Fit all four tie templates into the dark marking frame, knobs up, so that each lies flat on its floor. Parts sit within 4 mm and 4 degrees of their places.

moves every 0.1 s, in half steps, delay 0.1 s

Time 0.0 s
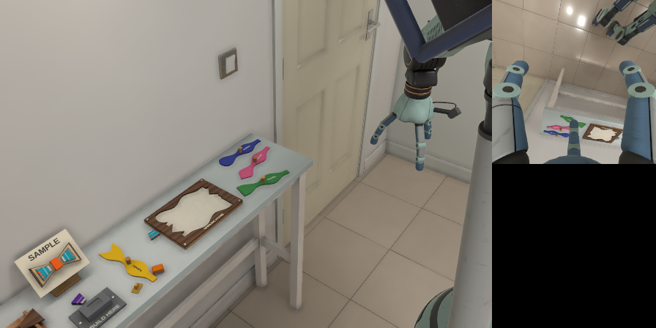C537 R592672492500600500419500442142t500418647i571541647m429541647e596559421

hold
B504500500
B514501500
B528501500
B541501500
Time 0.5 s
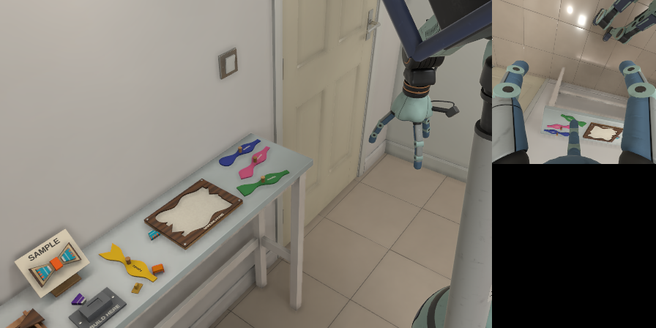C537 R589672496500600500419500442142t500418647i571541647m429541647e592559426

B551502499
B557503499
B561503500
B560502500
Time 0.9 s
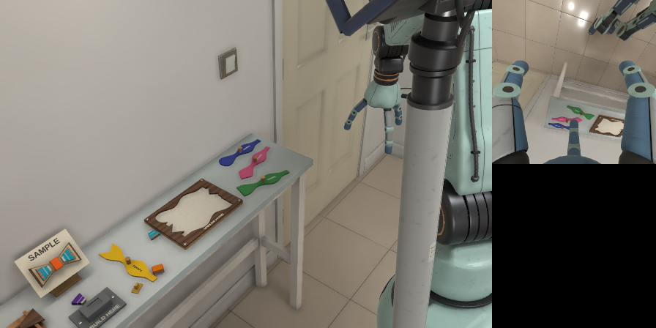C537 R573672516500600500419500442142t500418647i571541647m429541647e577559445

B557502500
B549502500
B538501500
B526501499
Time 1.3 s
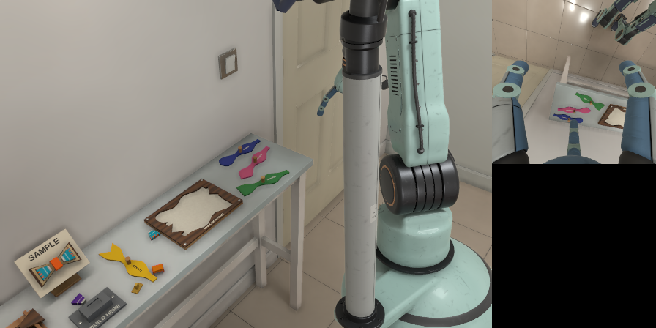C537 R560672534500600499419500442142t500418647i571541647m429541647e564559463

B512501499
hold
hold
hold
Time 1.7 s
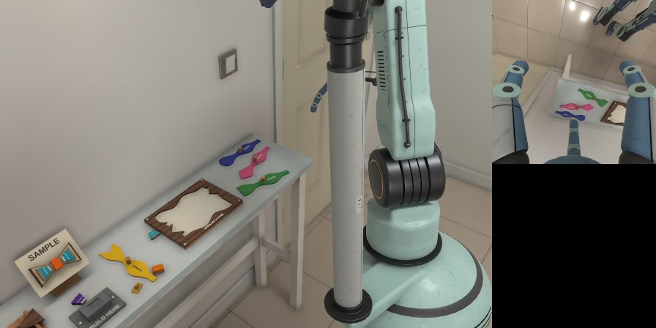C537 R558672535500600500418500442142t500418647i571541647m429541647e562559465

hold
hold
hold
hold
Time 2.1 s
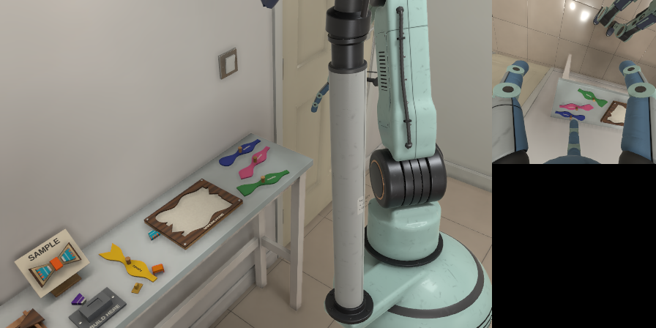C537 R558672536500600500418500442142t500418647i571541647m429541647e562559465

R489506505500496500500t500508500i493496500m507496500
R473512514501492502500t500512500i490494500m510494500
R456520521503486503500t500511500i490494500m510494500
R446528529503482503500t500509499i491495499m509495499
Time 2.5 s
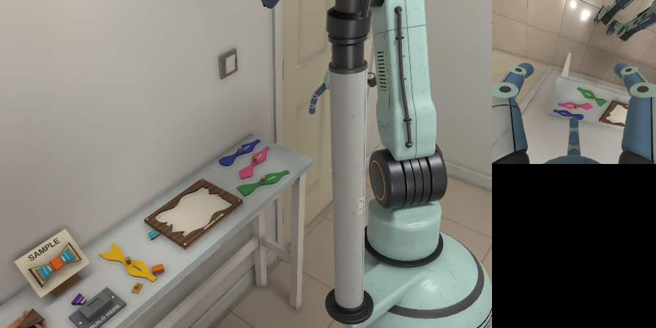C537 R553675538499600500422500437126t500429647i561535647m439535647e561560468

R437536534503482503500t500506500i491495500m509495500
R431542535506482505500t500505500i490495500m509495500
R429544536506482505500t500505500i490494500m510494500
R431544535506480505500t500507500i490494500m510494500
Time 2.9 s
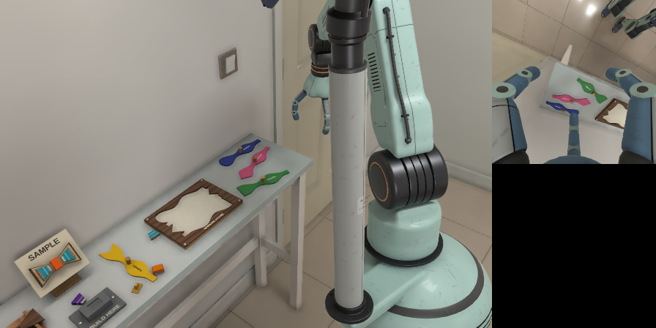C537 R536685547496600503433500426102t500437647i549528647m451528647e555566478

R431544535506480505500t500508500i490494500m510494500
R429544536505482503500t500508500i490494500m510494500
R429544536505482503500t500508500i490494500m510494500
R429544536506482505500t500508500i490494500m510494500
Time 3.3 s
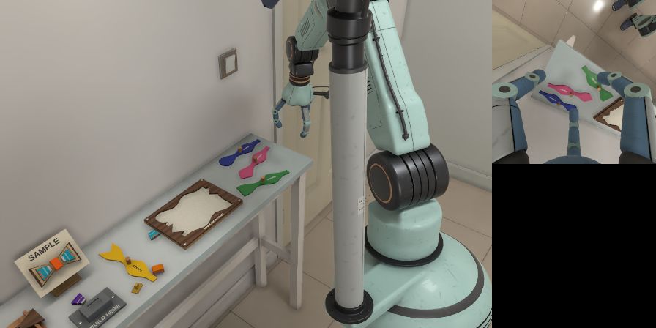C537 R523693554494600505443501418080t500446647i539522647m461522647e548574488

R431542535506482505500t500509500i489494500m511494500
R431542535505480503500t500511500i489494500m511494500
R431544535505480503500t500512500i490494500m511494500
R431544535506482505500t500512500i495497500m505497500
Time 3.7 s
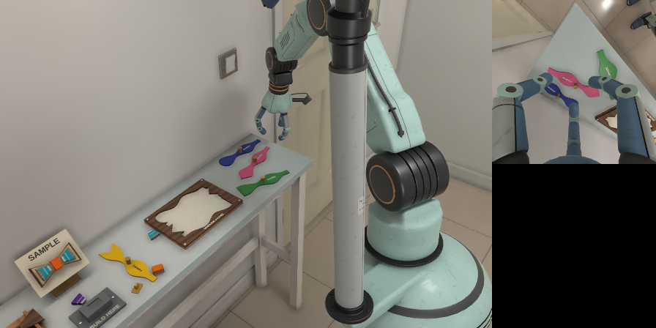C537 R508703562492599507456503410053t500458647i527515647m473515647e540585496

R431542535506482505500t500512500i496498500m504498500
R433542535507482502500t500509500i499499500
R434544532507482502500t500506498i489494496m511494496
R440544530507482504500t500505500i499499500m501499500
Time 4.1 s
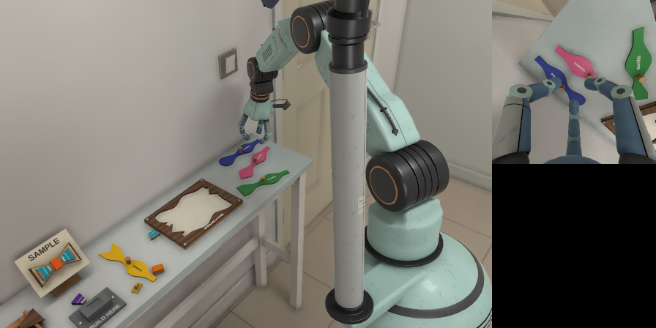C537 R491714571488599510470506405033t500471646i519511645m481511645e532598502

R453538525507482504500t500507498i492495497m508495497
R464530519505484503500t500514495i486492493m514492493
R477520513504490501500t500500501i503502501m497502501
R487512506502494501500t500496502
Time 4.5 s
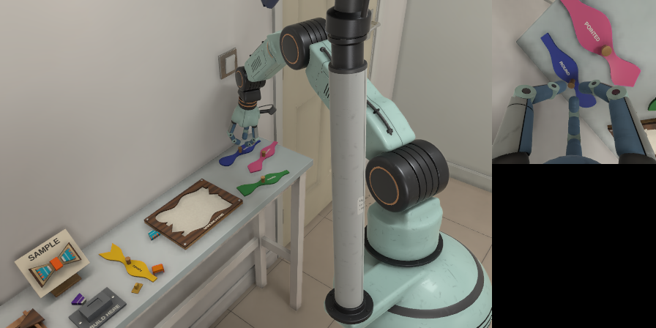C537 R484719574486598512479509403014t500481643i511506642m489506642e528607505

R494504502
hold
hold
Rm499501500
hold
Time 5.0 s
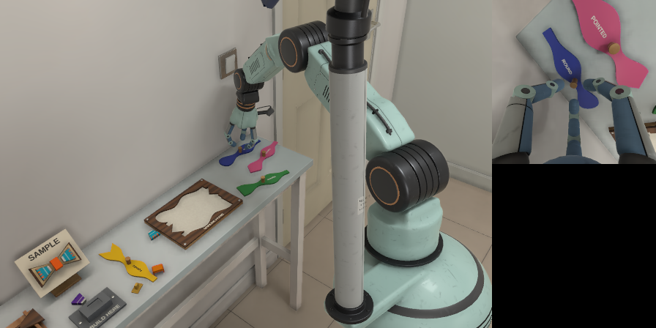C537 R484720575485598512481509402035t500474646i522513646m478513646e528608505

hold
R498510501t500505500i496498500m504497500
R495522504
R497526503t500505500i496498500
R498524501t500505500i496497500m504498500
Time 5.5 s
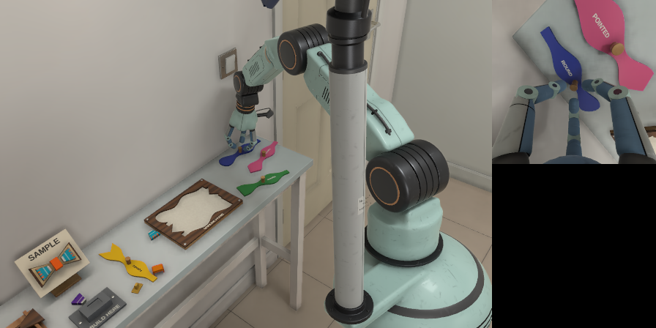C537 R483724575486598512481509402027t500479646i519511647m481511647e527611506

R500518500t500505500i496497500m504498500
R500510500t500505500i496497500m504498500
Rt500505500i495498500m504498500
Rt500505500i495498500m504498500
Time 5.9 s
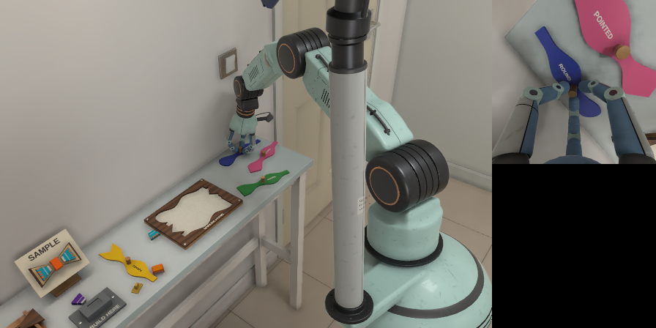C537 R483726575485598512481509402017t500485647i514508647m485508647e527612507

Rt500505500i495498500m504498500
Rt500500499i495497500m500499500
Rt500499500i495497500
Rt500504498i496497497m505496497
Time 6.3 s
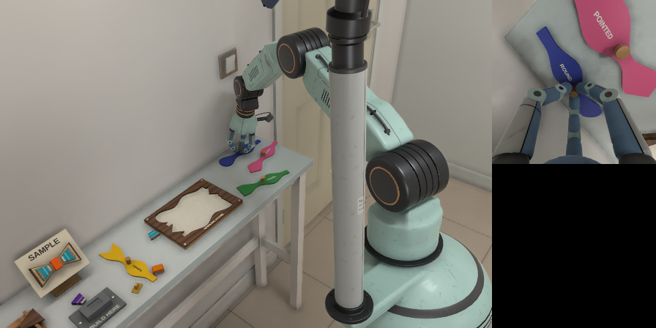C537 R483726575485598512481509402012t500486647i510506647m486508647e527612507

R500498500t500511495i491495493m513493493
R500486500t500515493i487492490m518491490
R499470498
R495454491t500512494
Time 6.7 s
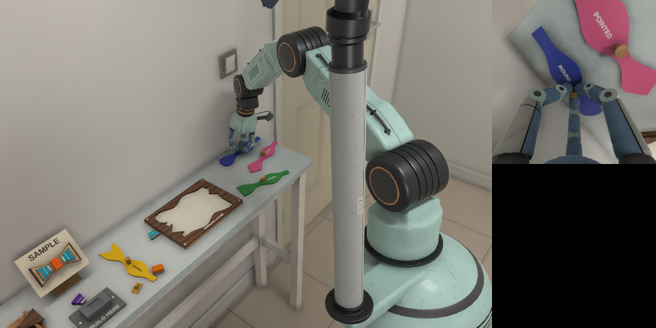C537 R483723575485598512481509402007t500489646i509505645m488508646e527610506

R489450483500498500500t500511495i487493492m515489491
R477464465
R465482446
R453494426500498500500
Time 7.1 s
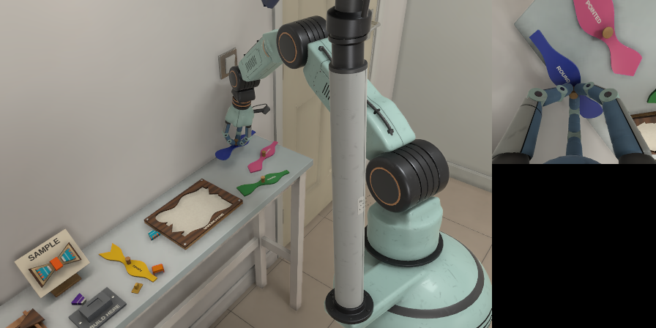C537 R478715567485598512481509402007t500490646i508505645m489507646e525602501

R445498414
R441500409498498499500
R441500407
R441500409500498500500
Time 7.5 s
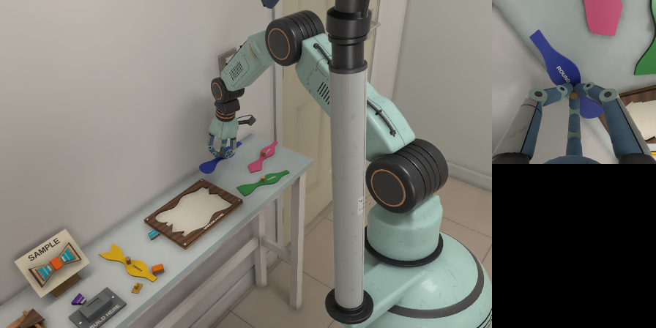C537 R465715548486598512483509402007t500490646i508505645m489507646e518596492

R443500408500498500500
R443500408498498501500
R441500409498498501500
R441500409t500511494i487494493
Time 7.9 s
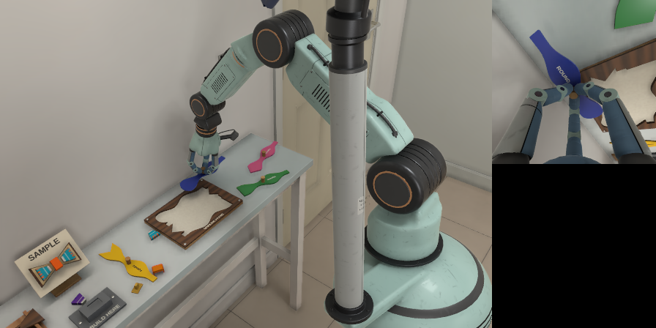C537 R452715528485598511484509402007t500490646i508505645m489507646e512593482

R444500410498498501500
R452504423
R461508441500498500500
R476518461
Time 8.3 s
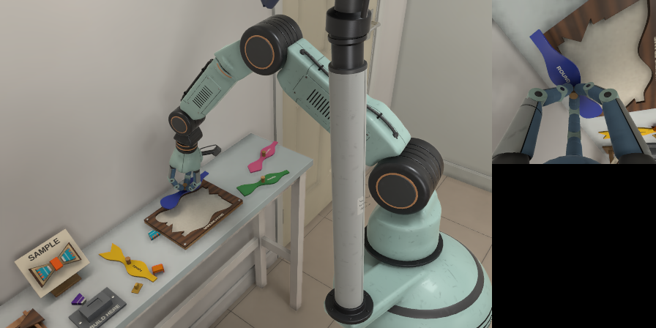C537 R442716511485598511485509401006t500490646i508505645m489507646e506593474

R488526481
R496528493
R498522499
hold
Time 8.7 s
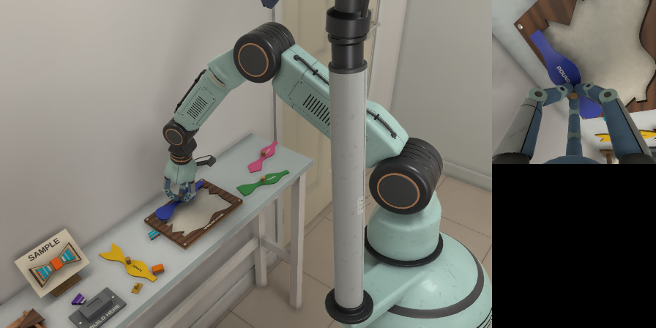C537 R440721509485598511486509401006t500490646i508505645m489507646e503597474

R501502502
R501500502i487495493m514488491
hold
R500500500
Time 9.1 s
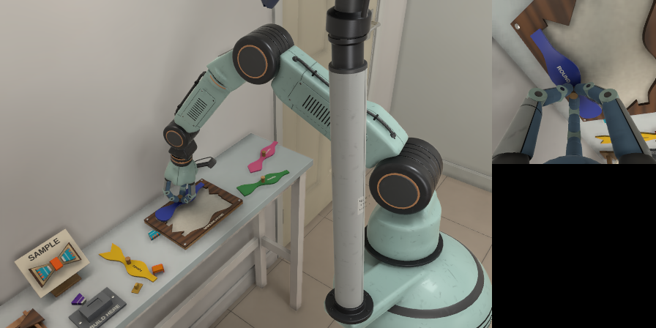C537 R440722509485598511486509401006t500490646i508505645m488506646e503597474

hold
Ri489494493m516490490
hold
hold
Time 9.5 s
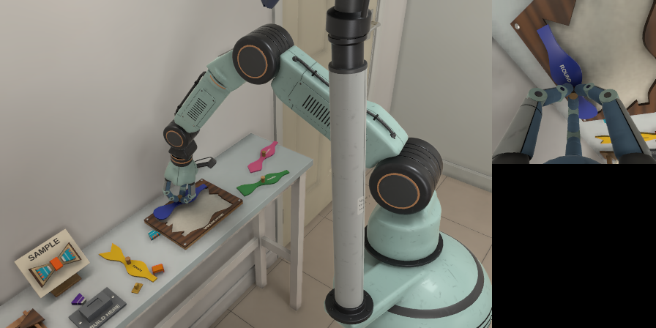C537 R440722509485598511486509401006t500490646i507505645m488506646e503597474

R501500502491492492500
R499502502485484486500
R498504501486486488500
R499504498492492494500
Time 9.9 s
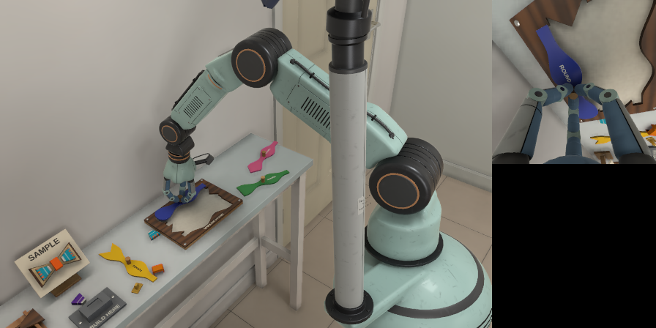C537 R440722509492600502494502400006t500490646i507505645m488506646e501601476

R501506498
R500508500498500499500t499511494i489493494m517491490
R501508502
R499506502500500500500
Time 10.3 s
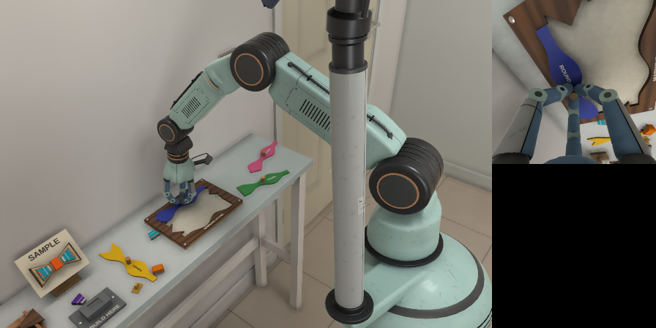C537 R440723509493600500495499400006t500490646i508505645m488507646e501603477

R500508500t499512493i487492491m518489488
Rt499514492i485490490m520488486
Rt499515491i483489489m522487485
Rt499515491i484490489m522488485
Rt499515491
Rt499515491
